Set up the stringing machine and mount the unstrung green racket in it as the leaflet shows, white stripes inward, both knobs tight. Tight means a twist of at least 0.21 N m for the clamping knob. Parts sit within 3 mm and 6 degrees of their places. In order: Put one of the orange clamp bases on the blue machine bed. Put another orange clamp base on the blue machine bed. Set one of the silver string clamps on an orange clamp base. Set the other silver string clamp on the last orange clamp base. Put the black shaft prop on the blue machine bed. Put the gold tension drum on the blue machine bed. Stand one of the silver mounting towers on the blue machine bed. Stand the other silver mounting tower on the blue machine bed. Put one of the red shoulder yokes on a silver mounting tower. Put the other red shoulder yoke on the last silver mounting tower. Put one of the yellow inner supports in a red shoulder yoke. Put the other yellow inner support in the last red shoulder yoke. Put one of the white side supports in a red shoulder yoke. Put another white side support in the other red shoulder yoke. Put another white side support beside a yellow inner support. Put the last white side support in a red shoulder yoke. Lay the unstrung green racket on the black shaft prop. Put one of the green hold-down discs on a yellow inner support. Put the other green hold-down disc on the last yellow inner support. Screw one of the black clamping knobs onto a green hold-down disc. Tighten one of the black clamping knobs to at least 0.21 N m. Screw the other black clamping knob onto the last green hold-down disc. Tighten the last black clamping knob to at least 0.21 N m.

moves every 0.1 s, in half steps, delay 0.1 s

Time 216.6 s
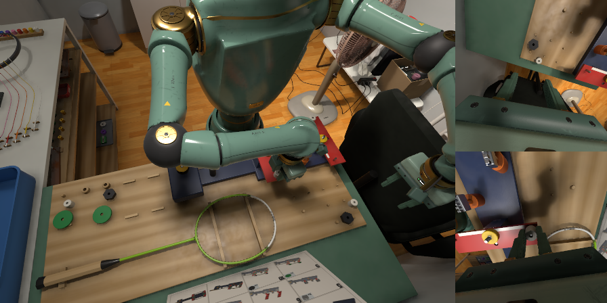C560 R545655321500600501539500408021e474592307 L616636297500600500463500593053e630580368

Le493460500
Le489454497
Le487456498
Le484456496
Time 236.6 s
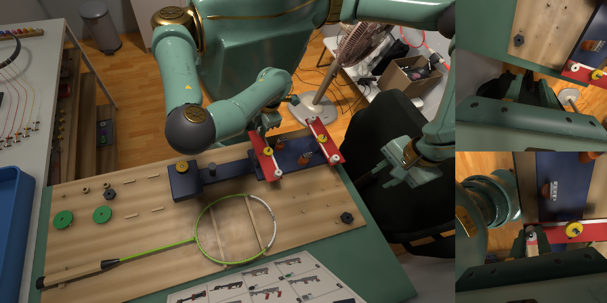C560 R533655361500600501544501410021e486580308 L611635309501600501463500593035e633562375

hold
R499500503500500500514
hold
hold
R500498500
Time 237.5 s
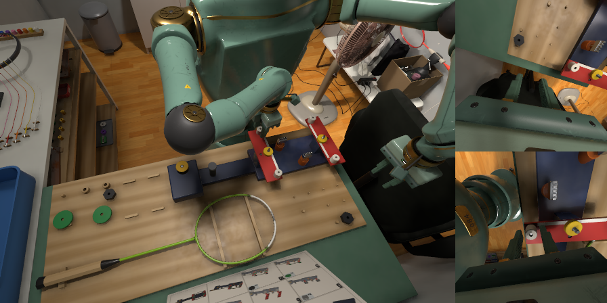C560 R533651361500600501544500410035e484577308 L611635309501600501463500593035e633562375

R462462441
R444480419500504500500
R438496409500504500500
R439508406500504500500
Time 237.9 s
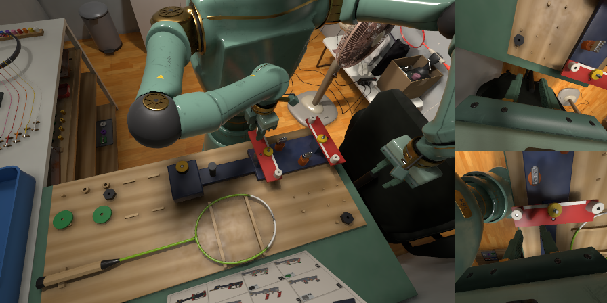C560 R524645347501600501542500409035e462572308 L611635309501600501463500593035e633562375

R438512404500504500488
R436516405498504501500
R436518405498504501500
R435520408498506501500
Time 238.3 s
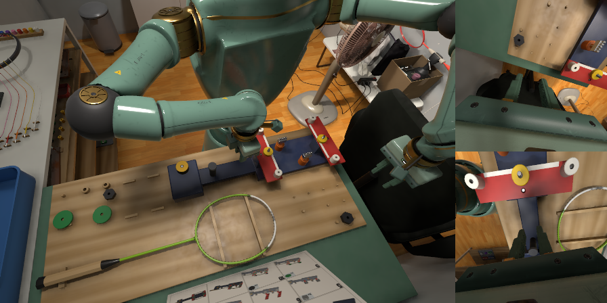C560 R512648327501600501539500408023e441573312 L611635309501600501463500593035e633562375

R434520406498506501500
R434520406498504501500
R433520407498504501500
R431520408498506501500
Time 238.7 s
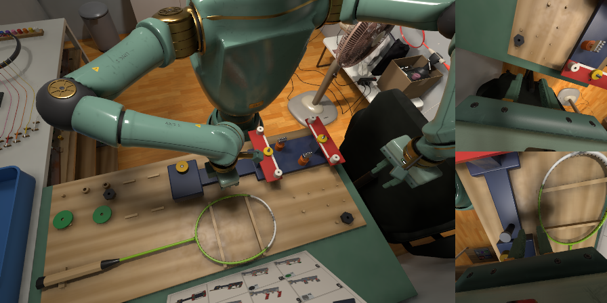C560 R499652308501600501536500407023e429576318 L611635309501600501463500593035e633562375

R431520408498506501500
R432522410498504501500
R430528411498504501500e493508504
R430534414498504501500
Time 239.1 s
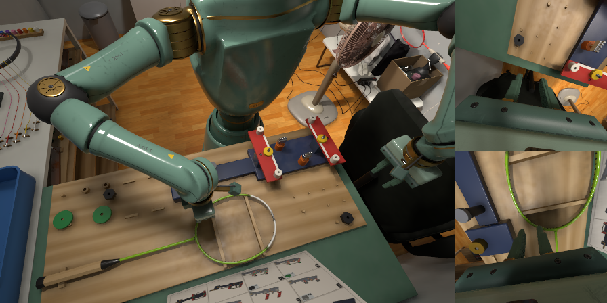C560 R486656289501600501533500406023e424578321 L611635309501600501463500593035e633562375

R434538418497504502500
R449546435497504502500
R465548455
R482534476
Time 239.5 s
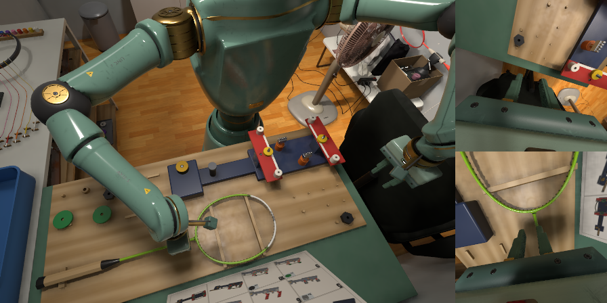C560 R474665273501600500530500405023e426582320 L611635309501600501463500593035e633562375

R490518487
hold
hold
hold
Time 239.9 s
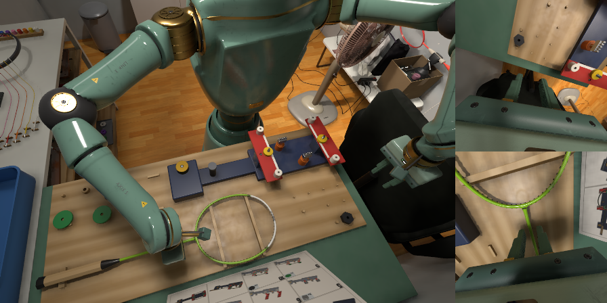C560 R472669271501600500530500405023e426583319 L611635309501600501463500593035e633562375

hold
hold
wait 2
R498514504
R496526505500498500500
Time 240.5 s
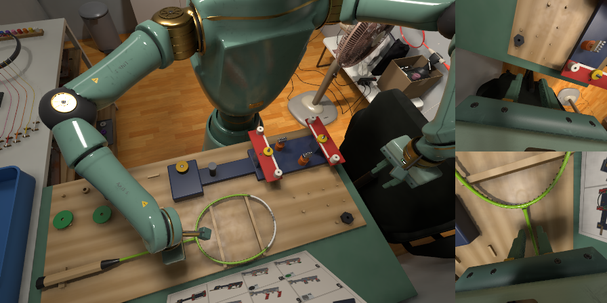C560 R472670271501600500530499405023e426583319 L611635309501600501463500593035e633562375

R496530505
R498522501
hold
hold
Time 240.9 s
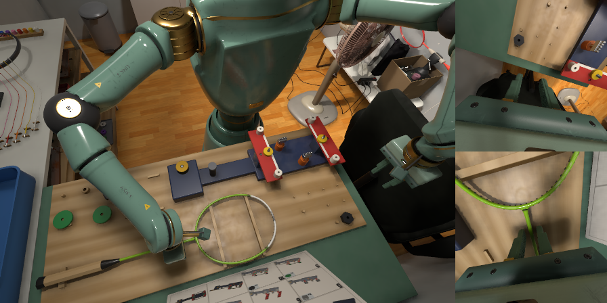C560 R472675271501600500531500405023e427586319 L611635309501600501463500593035e633562375

hold
R499500503500500500477
hold
hold
R500498500
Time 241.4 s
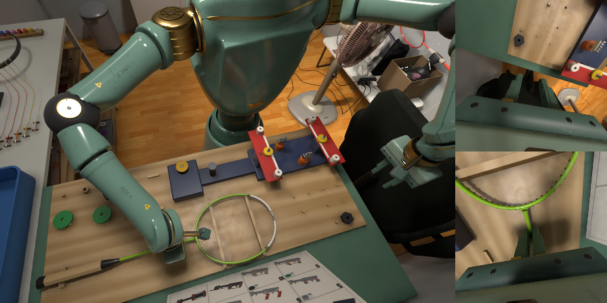C560 R472675272501600500531500405006e427586319 L611635309501600501463500593035e633562375

hold
hold
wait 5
R501476502
R503450505
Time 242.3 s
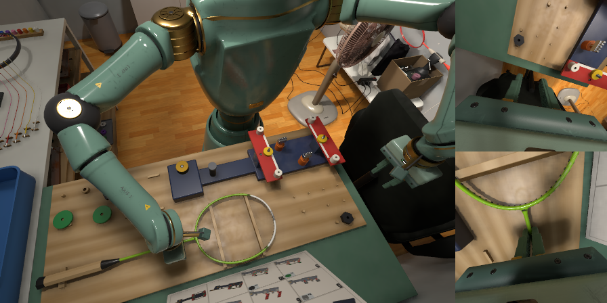C560 R472673272501600500531500405006e427585319 L611635309501600501463500593035e633562375

R511424515
R520412527
R534414543502500499500
R546424556
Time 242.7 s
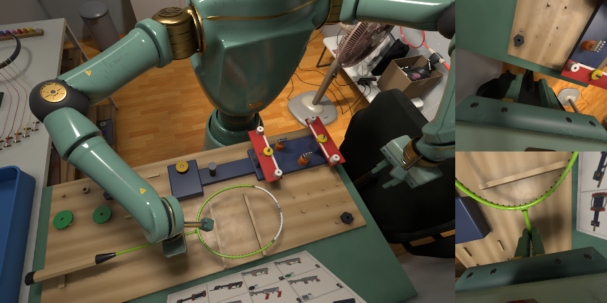C560 R475657277501600499531499405006e422578322 L611635309501600501463500593035e633562375

R555438568e497466506
R561448574e504474500
R564458579e513478495
R565468580503500501500
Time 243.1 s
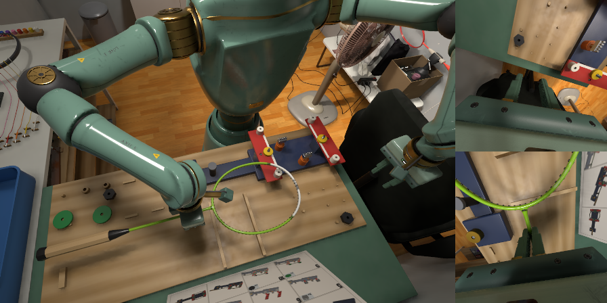C560 R487646291500600499530499405006e423573323 L611636309501600501463500593035e633562375

R567474584
R568482586
R568484583502500499500
R567486584
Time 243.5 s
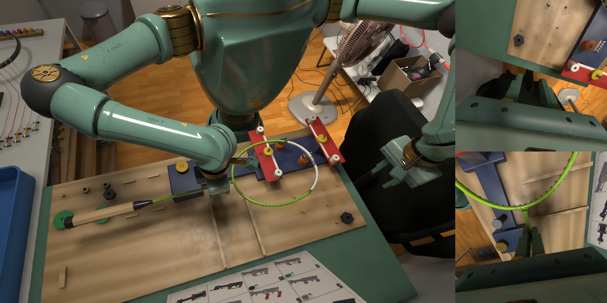C560 R500641308500600500530500405006e430570319 L611636309501600501463500593035e632561375

R568490586
R568496586e572492468
R569506585e582498467
R565518580e586508469
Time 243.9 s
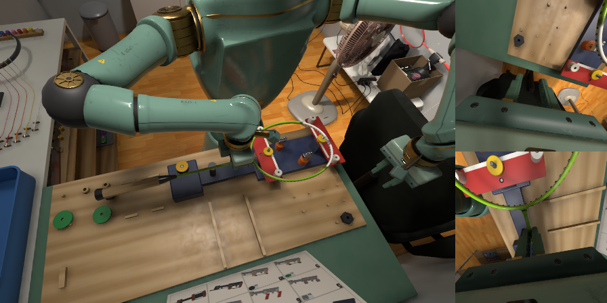C560 R514641326500600500530500405006e444569312 L611636309501600501463500593035e633562375

R549530562e569516476
R531540542
R516534523
R509518511
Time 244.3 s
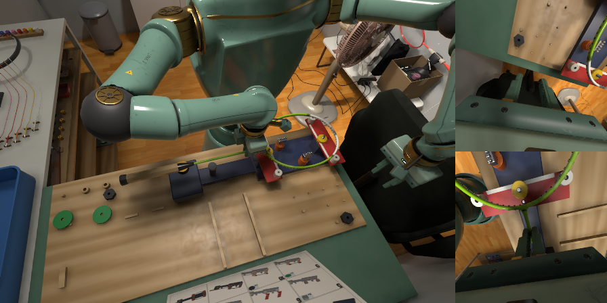C560 R521648335501600501530500405006e456573308 L611635309501600501463500593035e633561375

hold
R499500503
hold
hold
hold
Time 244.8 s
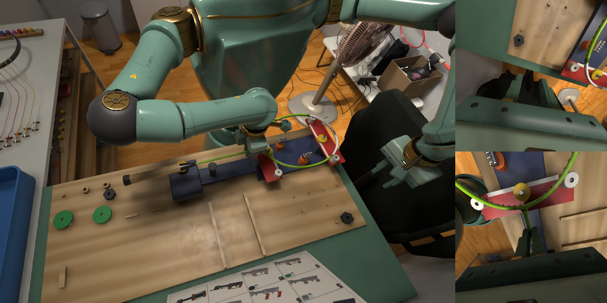C560 R521649336501600501530500405006e456573308 L611635309501600501463500593035e633561375

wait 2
R499502503
R499506503497500502500
R498508501495500503500
R498510501
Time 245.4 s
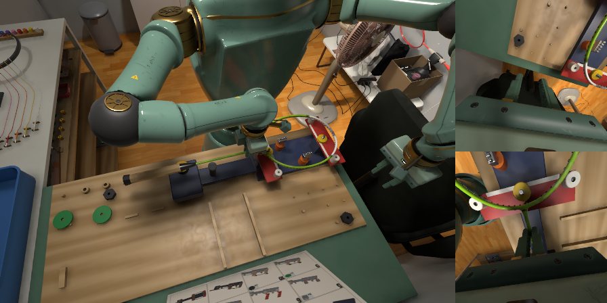C560 R521650336500600499530499405006e458574308 L611635309501600501463500593035e633561375

R498510501
R498510501
R500510500
R501512502
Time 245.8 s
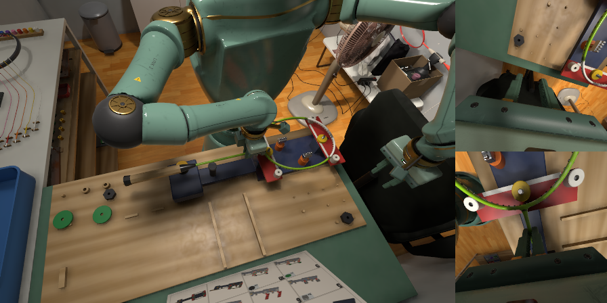C560 R521652336500600499530499405006e458575308 L611635309501600501463500593035e633561375

R499512503
R498510501
R500510500
R500510500
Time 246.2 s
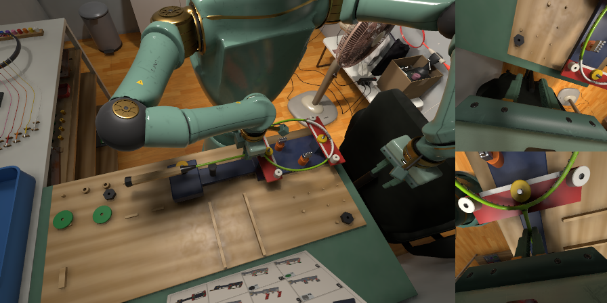C560 R521655336500600499530499405006e458577308 L611635309501600501463500593035e633561375

R500510500
R498510501
R498510501
hold
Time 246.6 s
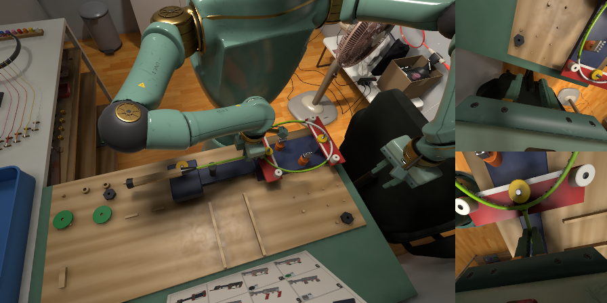C560 R521657336500600499530499405006e458578307 L611635309501600501463500593035e633561375

R500500500499500503500
R500498500500500500500
R500498500500500500500
hold
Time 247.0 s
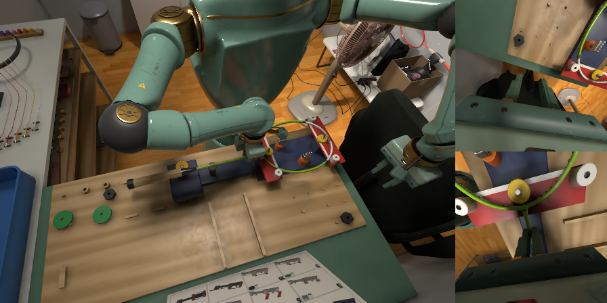C560 R521657336500600499530499405006e459578307 L611635309501600501463500593035e633562375

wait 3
R498500501498500501515
R498500501498500501514
hold
hold
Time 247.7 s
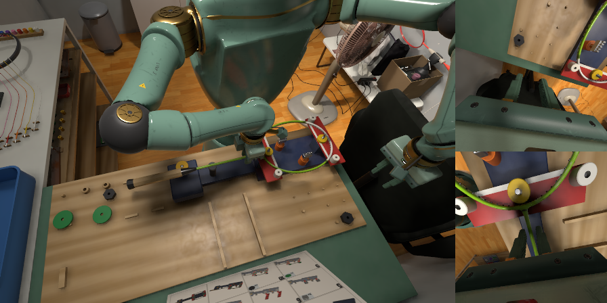C560 R521658336500600498530498405020e459578307 L611635309501600501463500593035e633561375

R498492501
R496470500502500499500
R483452494502502499500
R446450478502506499500
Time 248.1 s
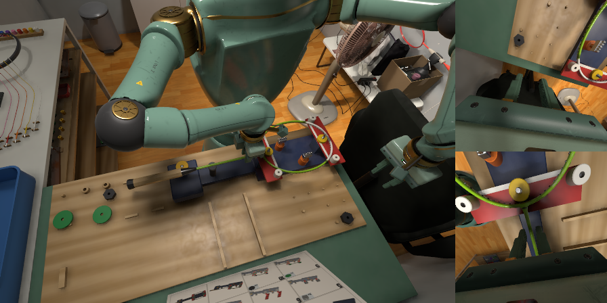C560 R519652335500600499530499404020e456575308 L611635309501600501463500593035e633561375

R412460463502510499500
R389474451500512500500
R381486446500514500500
R379496445501516502500
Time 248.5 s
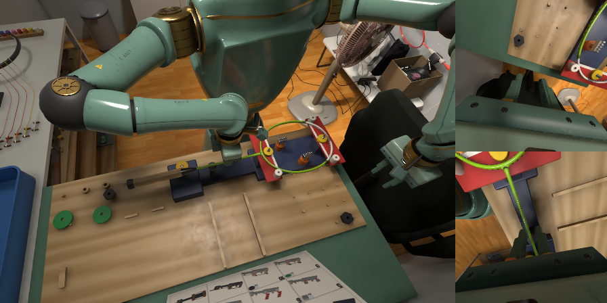C560 R499646325501600499522499402020e428573319 L611635309501600501463500593035e633562375

R377500446501518502540
R375502447501520502540
R374502450501520502536
R374504453501518502500
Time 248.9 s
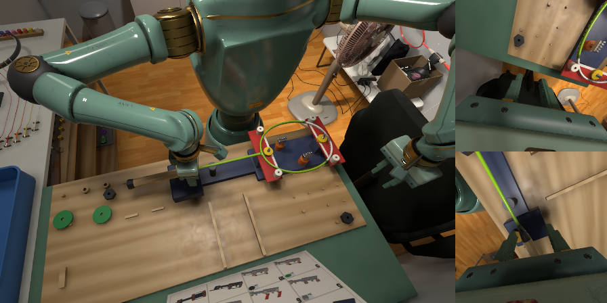C560 R474646313501600500508500400071e406579339 L611635309501600501463500593035e633562375

R374504453499518503500
R370504455499520503500
R372504458499520503500
R371506461501520502500
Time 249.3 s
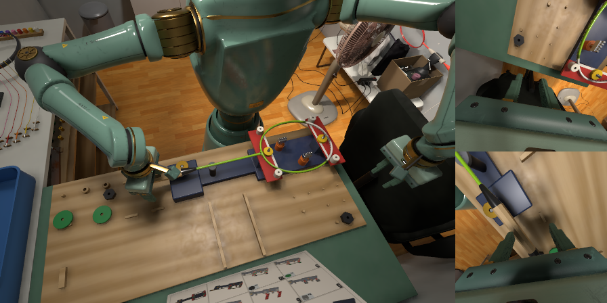C560 R448647303501600499495500400071e397587356 L611635309501600501463500593035e633562375

R371508464501520502500
R369510465499520503500e490514536
R368514467499520503500e493512525
R368520472499518503500e497506511
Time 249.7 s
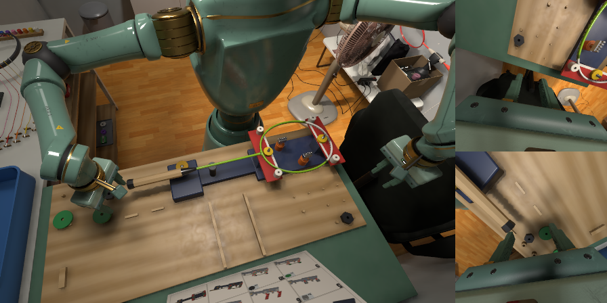C560 R422649295501600500481500402071e394590363 L611635309501600501463500593035e633561375

R368524475499518503500e499502503
R370532475499518503500e503502494
R374542478499518503500
R382556480499516503500
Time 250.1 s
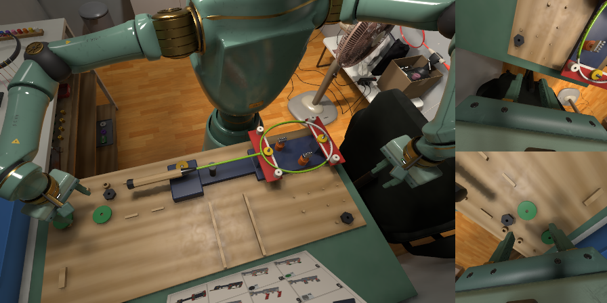C560 R396655289502600500469501405071e395590362 L611635309501600500463500593035e633561375

R397566485500514504500
R430566490499510505500
R460556495
R480536498
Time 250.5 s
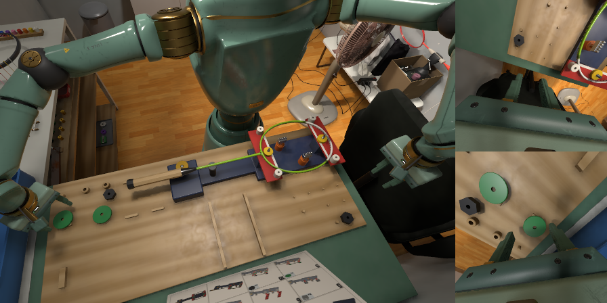C560 R381669287501600501462501408071e398588353 L611635309501600501463500593035e633561375

R490518499
hold
hold
hold
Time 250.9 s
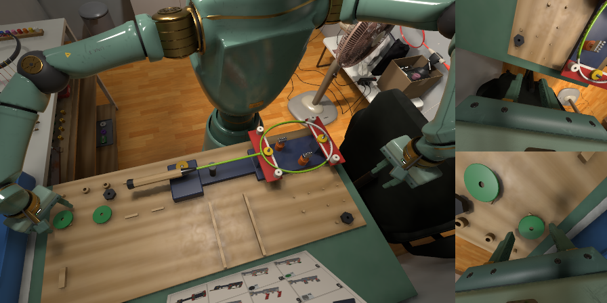C560 R380671287500600500462500408071e399588351 L611635309501600501463500593035e633561375

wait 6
R501500502
R503502501
hold
hold
hold
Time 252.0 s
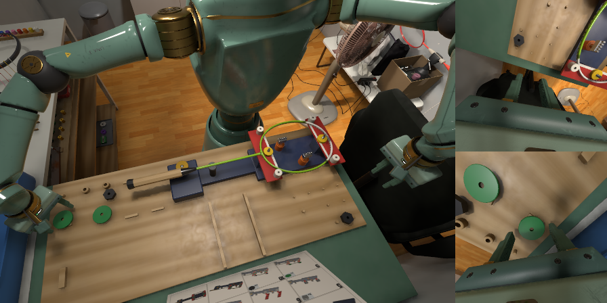C560 R380672287500600500462500408071e399588351 L611635309501600501463500593035e633561375

R500506500
R502514499
R502518499500502500500
R500514500
hold
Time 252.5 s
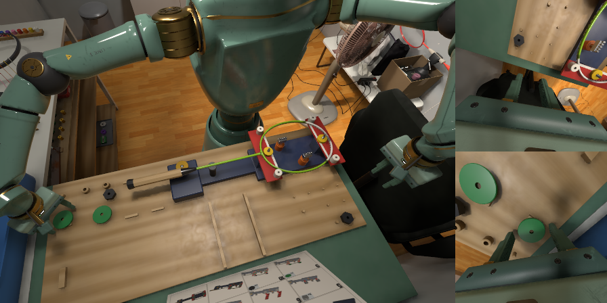C560 R381675286500600500461500408071e400587348 L611635309501600501463500593035e633561375

hold
hold
R500500500500500500460
R500500500500500500460
